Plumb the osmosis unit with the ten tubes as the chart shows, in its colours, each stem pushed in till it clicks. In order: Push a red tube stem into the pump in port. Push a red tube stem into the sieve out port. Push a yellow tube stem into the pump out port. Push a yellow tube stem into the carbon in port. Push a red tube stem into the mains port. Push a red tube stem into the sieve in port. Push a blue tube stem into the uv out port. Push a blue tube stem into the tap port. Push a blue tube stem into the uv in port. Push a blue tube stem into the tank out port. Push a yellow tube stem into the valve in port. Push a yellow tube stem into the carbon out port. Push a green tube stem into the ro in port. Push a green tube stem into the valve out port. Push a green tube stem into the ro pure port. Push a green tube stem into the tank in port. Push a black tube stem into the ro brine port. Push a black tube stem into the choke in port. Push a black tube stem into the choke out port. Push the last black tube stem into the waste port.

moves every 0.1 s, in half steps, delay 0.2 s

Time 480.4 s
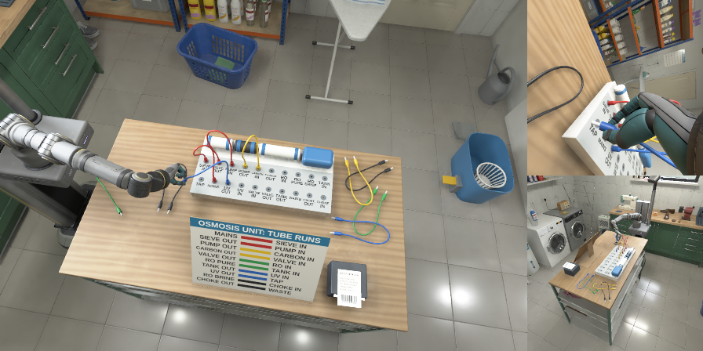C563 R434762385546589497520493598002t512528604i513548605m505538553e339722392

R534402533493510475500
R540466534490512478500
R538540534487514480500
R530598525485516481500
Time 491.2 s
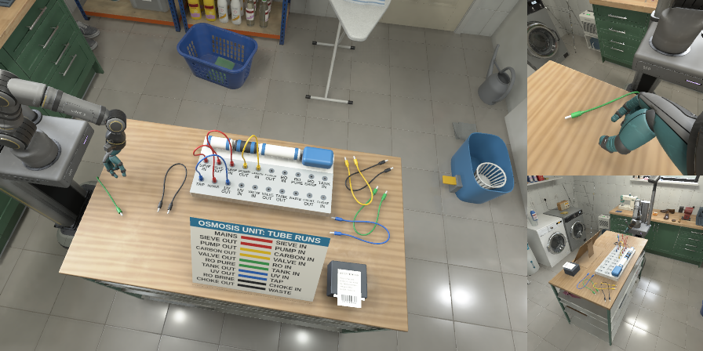C563 R368774391531572438409541503018t513518604i512561605m506537563e315687419

R483486435468462547500
R508490436474466540500
R514520450479474529500
R513548468487484517500
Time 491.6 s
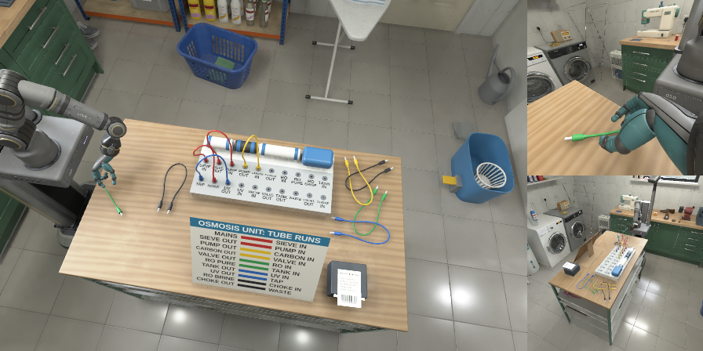C563 R361776382526568431404512475018t513518604i512561605m506537563e319689420

R508556479493492509500
R506540487
R502522492
hold
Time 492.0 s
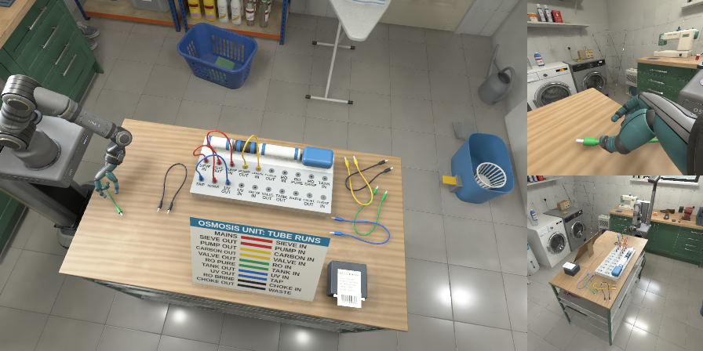C563 R363783376525565428406499466018t513518604i512561605m506537563e327694419

hold
hold
R499506489493482496500
R498514479484466491500
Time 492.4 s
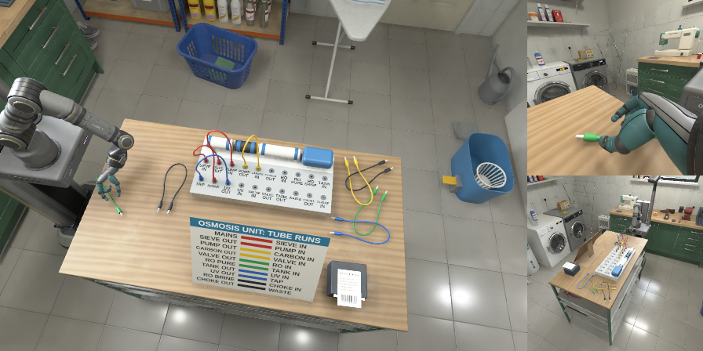C563 R363784375525565428406499466018t513518604i512561605m506537562e327695419

R497520472479452488500
R500522471481454486500
R508526471488466490500
R515532471
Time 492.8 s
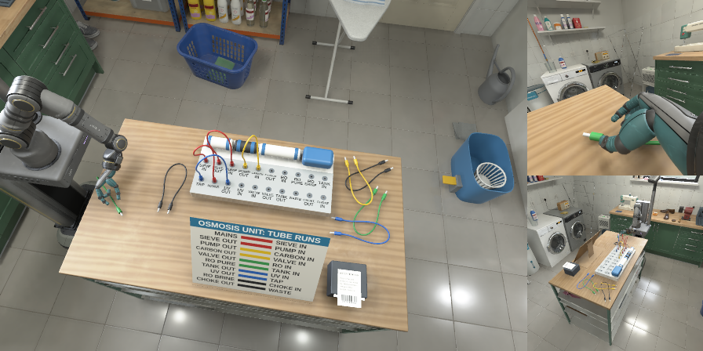C563 R364787371546555430417500445018t513518604i512561605m506537563e327694421

R515532475
R513528483
R507522490
R504516495
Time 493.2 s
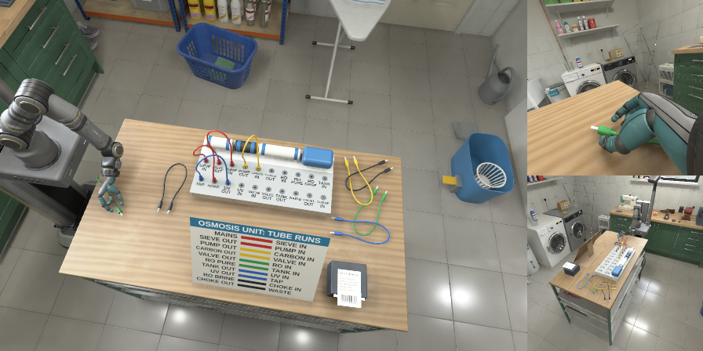C563 R366792367552553433421500439018t513518604i512561605m506537563e331698420

hold
hold
R501502498t500505499i501495499m500500499
Rt501513497i502487497m500500497
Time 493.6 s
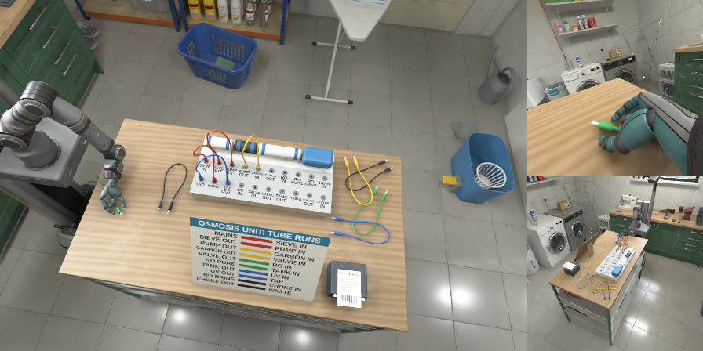C563 R367794366552552433421500439018t513518604i513560605m506537563e333700420

Rt501520494i502480494
Rt499495501i499505501m500500501
Ri499511503
Rt499488503i499512503
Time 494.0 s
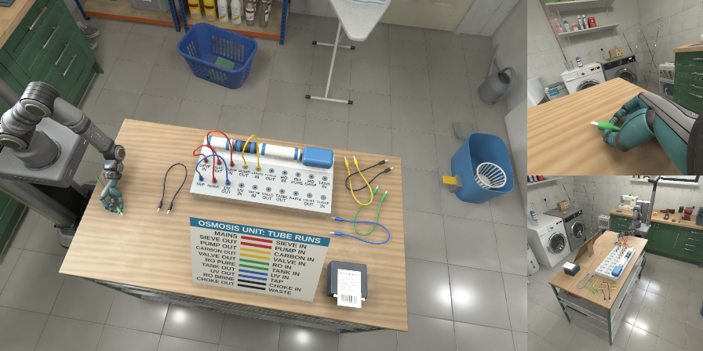C563 R367794366552553433421500439004t514527602i513551603m506536560e333700420

Rt499498501i499503501
Rt499505500i499496500
Rt499508500
Ri500495500
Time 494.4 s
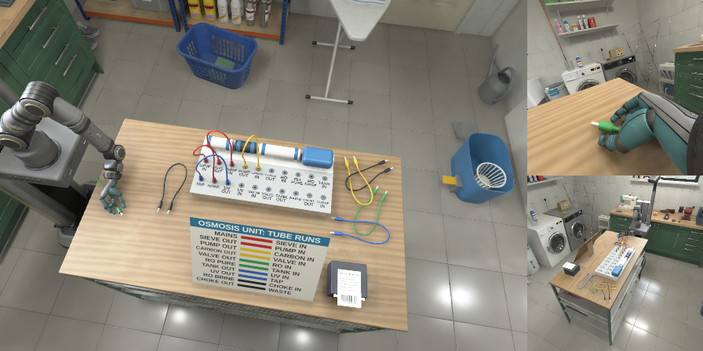C563 R367794366552552433421500439015t513520605i513559606m506537562e333700420

Rt499505500i500494500
Rt499505500i500494500
Rt499505500i500493500
Rt499505500i500492500
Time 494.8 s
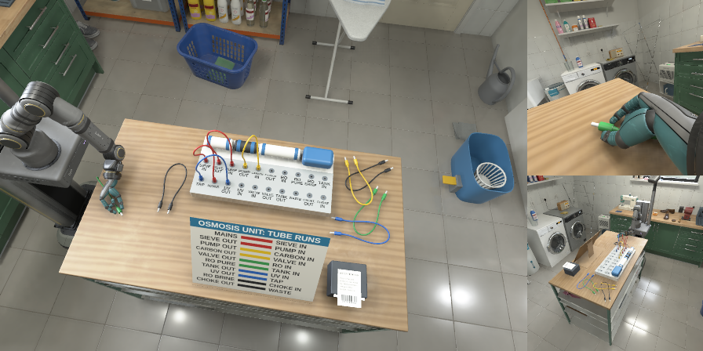C563 R366794366552552433421500439006t513527605i513554606m506537562e333700420

Rt499501499i500494499
Rt500510497i501489496m500500499
Rt501518493i503481492m500500497
Rt503525489i505477488
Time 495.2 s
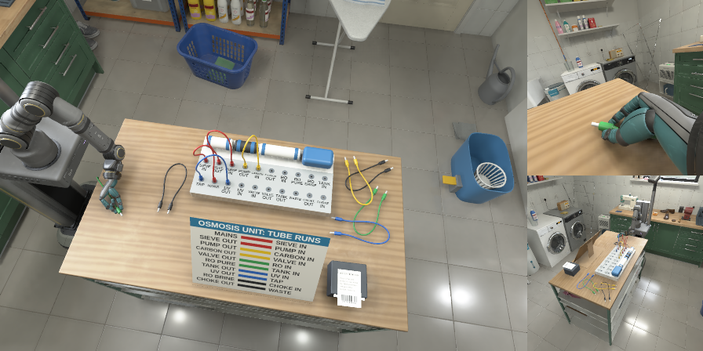C563 R366794366552552432421500439003t513528605i513550606m506537562e333700420

Rt502524489i504478489m500500497
Rt502524489i504477489m500500497
Rt502523490
Rt501521492i503478491m500500497
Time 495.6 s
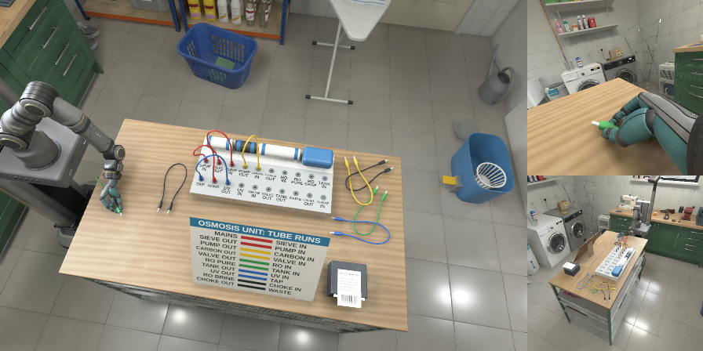C563 R367794366552552433421500439001t514530604i514550606m506537558e333700420

Rt502523490i503476489
Rm500500498
Rm500500498
R502498492502498501500m500500498
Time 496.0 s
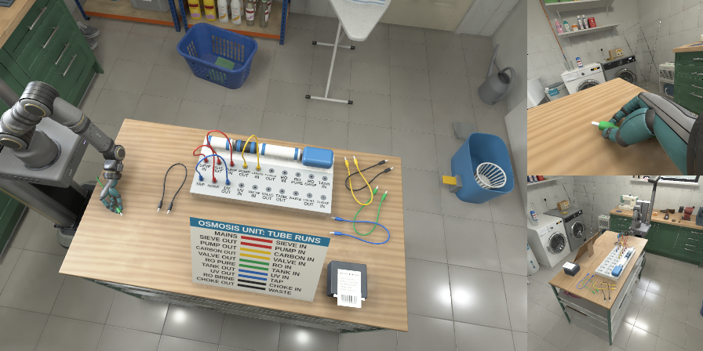C563 R367794366552552433421500439001t513530604i513550606m506537555e333700420

R505490481503496503500
R512480466507494506500
R519468454510492509500t501517494i503482493m500501499
R534456447510480509500t501511497i502488496
R547448445506462510500
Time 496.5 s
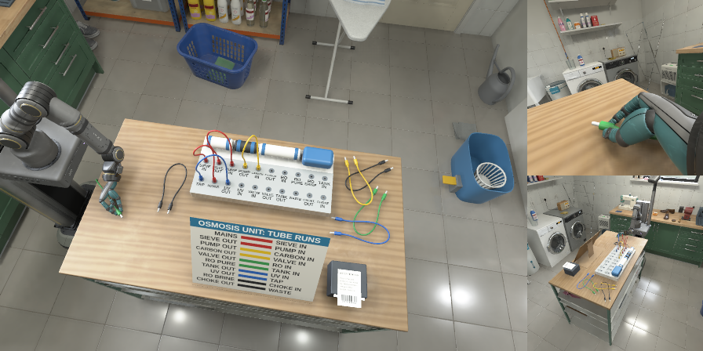C563 R368792362552556436423500437001t513530604i513550606m506537553e330697418

R557446446501446511500t501512496
R563446453499438512500t502515495i503486495
R568446459498436514500t502517494i503483494
R571446464498434514500t502519492i503481492
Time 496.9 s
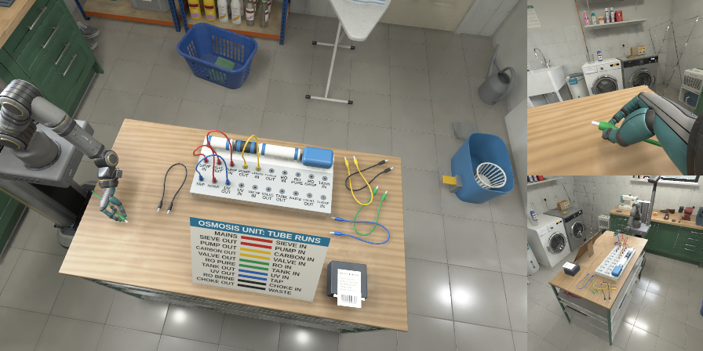C563 R378783353563562453443497418002t513529605i514550606m506538553e323692414

R572444466499434512500t503521491i503479491
R569442468499434512500t503523490i504477489
R566432473497436510500t503524490
R564424481498440508500i505476489
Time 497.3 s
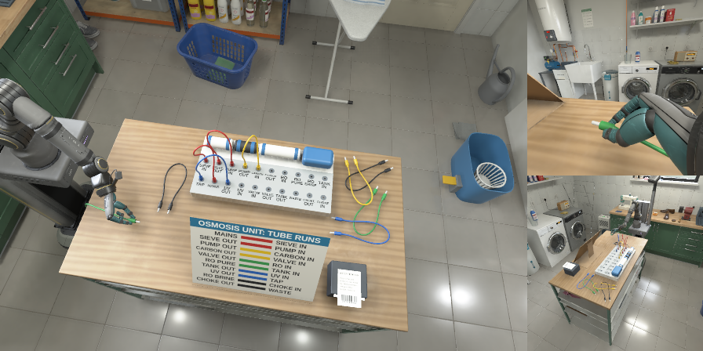C563 R391773348572567480479493403002t513530604i513550606m506538553e317688411

R555410495496454501500
R548394507494472490500
R537384523493484481500
R529378531494490477500t502517493i503483493
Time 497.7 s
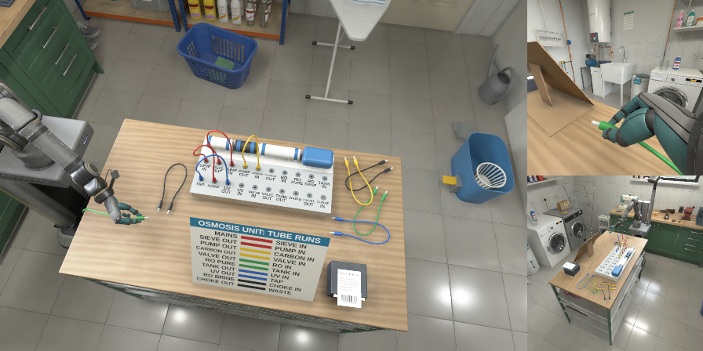C563 R401759347573568499508490401002t513529605i513549606m506538553e310686409

R523380538492492477500t502515495i503485495
R520378539494492477500t502513496i502487496
R519382543494492477500t502512496i502488496
R517382549494492477500
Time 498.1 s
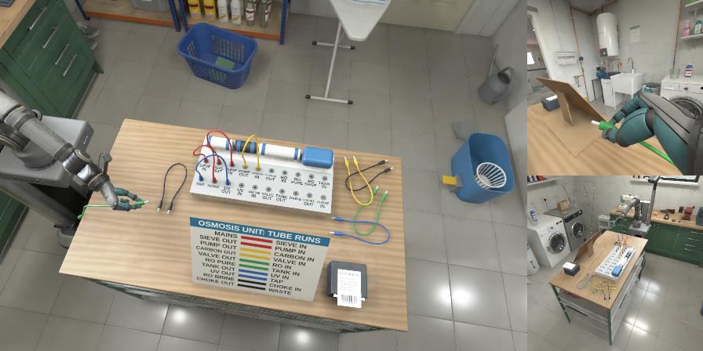C563 R406737353582557501512484402002t513529605i514550606m506538553e302682413

R516390561494490477500
R513396572496486478500
R509410586500482479500
R508420596502480480500
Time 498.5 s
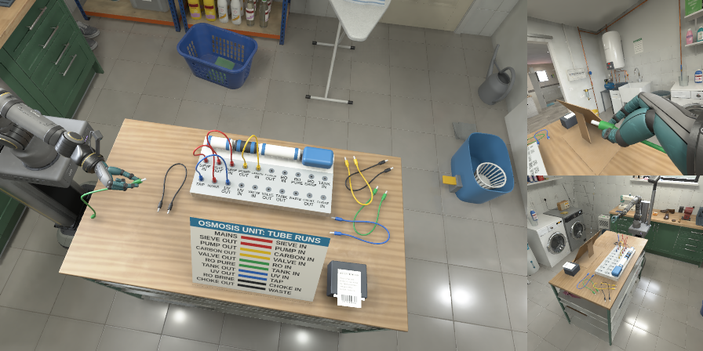C563 R408717363589546504515479403002t514529605i513550606m506538553e294680417

R505432605502478480500t501514495i502487495
R504442611504478480500t501513496i502488496
R502460617503478482500
R500484618505478483500
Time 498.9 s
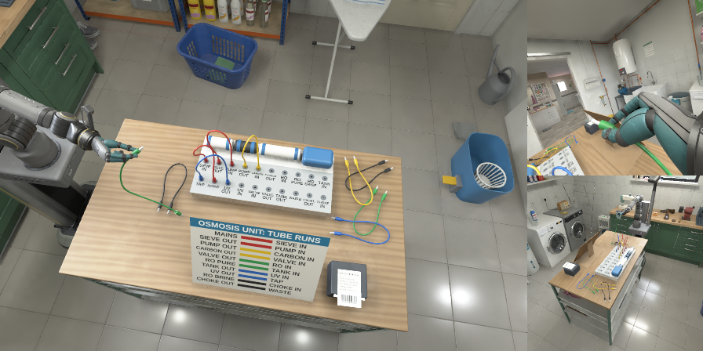C563 R409704381593534516525478406002t514529605i513550606m506538553e286679420

R499520614510482493500
R498556603519486505500
R496584586527492516500
R496602574531494521500
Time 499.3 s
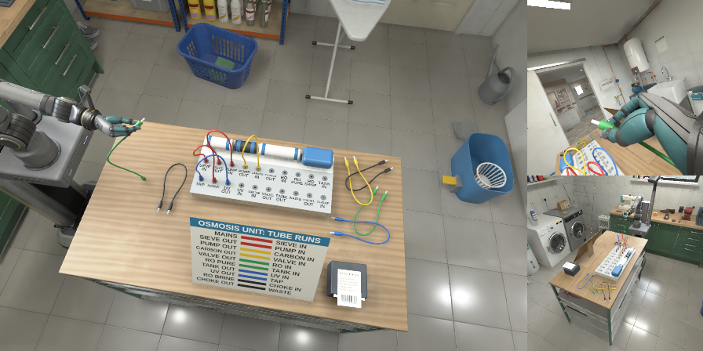C563 R409705402592528528534482408002t514529605i513550606m506538553e281679421

R495610563531494523500t501512496
R496614559528494525500t501513495i502486495
R495614555518496524500
R497616555504498524500t501512496i502488496
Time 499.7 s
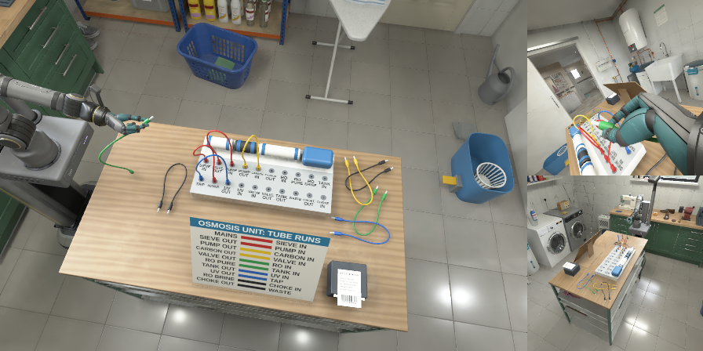C563 R407723415587533537538503408002t514529605i513550606m506538553e284679422

R497616553491500524500
R499616554485500525500
R498616549482500526500
R500616550482498526500
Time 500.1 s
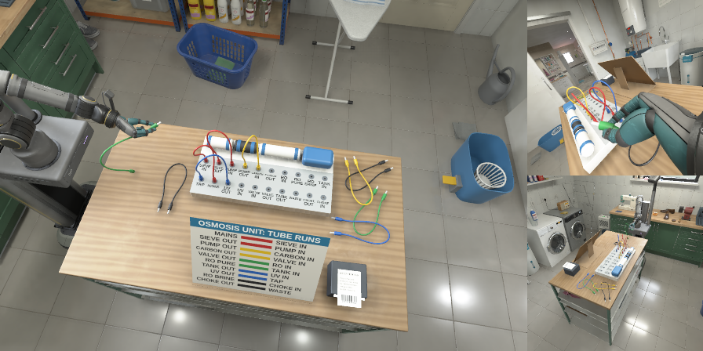C563 R407744424581546536537507408002t514529604i514550606m506538553e293680422

R502618544485500525500
R504620543486502521500
R507622535489504518500
R508624529489506516500
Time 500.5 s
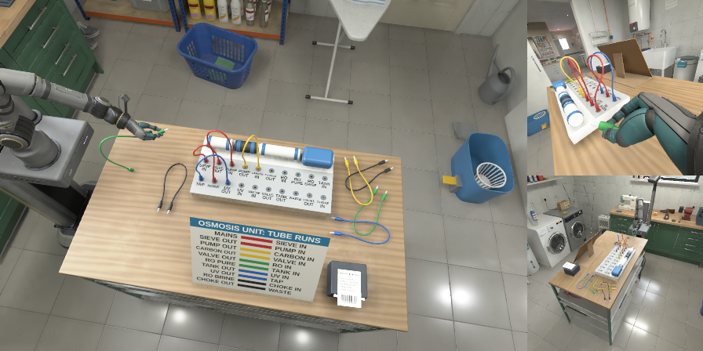C563 R406766433573561531537504407002t513529604i514550606m506538553e308684425

R510612524490506514500
R512594518493506510500
R513570512495504509500
R514552508498502508500
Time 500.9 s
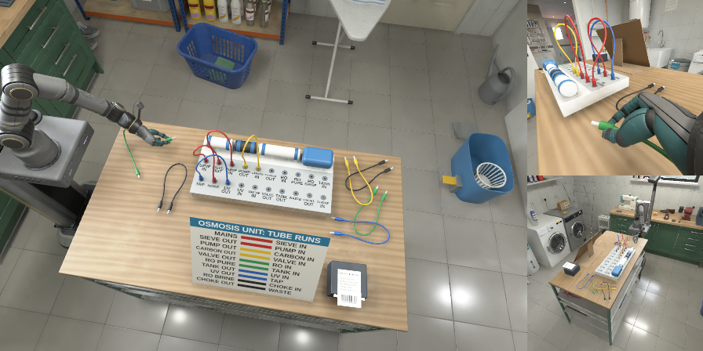C563 R408786437568569524533500406002t514529604i514550606m506538553e324693429

R511532505498500506500
hold
hold
hold
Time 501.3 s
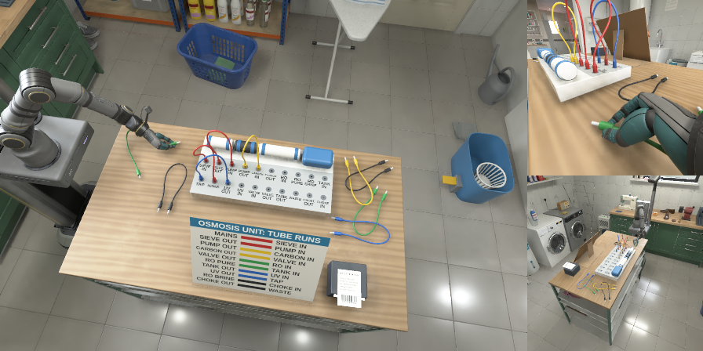C563 R410794439566572522532500405002t514529604i514550606m506538553e329698431

hold
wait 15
Rt502512496
hold
hold
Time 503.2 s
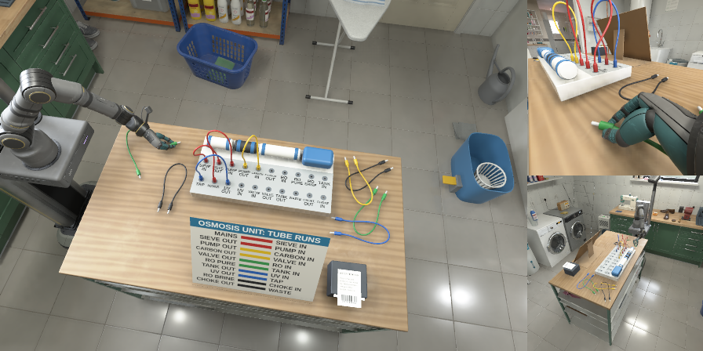C563 R410794439566572523532500405002t514529604i514550606m506538553e329698431

Rt502509498i501490497
R501500496t500503499i500497499
Rt499500500i500501500
Rt499499500i500502500
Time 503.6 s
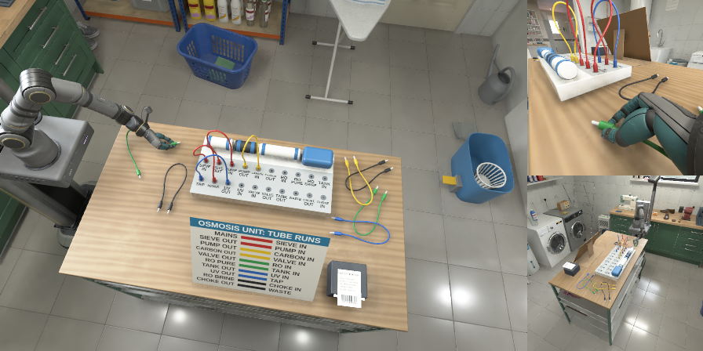C563 R410794439566572523532500405003t515528605i513550606m506538553e329698431

Rt499499500i500502500
Rt500498500i500502500
Rt500495499i500506499m500500501
Rt500489499i500509499m500500502
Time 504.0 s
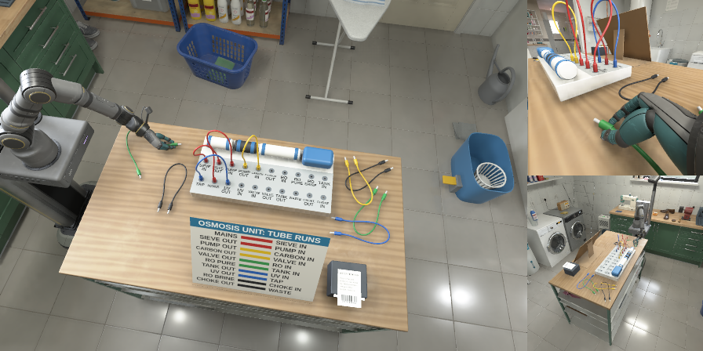C563 R410794439566572523532500405007t514526605i513553606m506538553e329698431

Rt499492499i499507499m500498506
Rt499496500i499503500m500498506
R498496499m500499506
R493486496i500499500m499501504
